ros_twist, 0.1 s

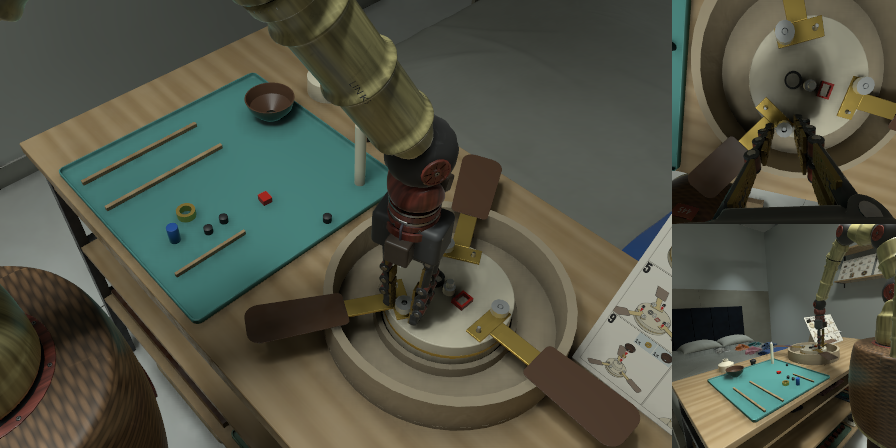R 541 -156 99, 0 0 -100, 39 -92 0, 32. Base. Camera 135 -542 868, 40 54 -74, 79 -61 -1

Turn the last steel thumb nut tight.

twist: {linear: {x: -0.005, y: 0.001, z: 0.002}, angular: {x: 0.00, y: 0.00, z: 2.22}}
gripper: {position: 0.032}
cmd_vel: {linear: {x: 0.000, y: 0.000}, angular: {z: 0.00}}
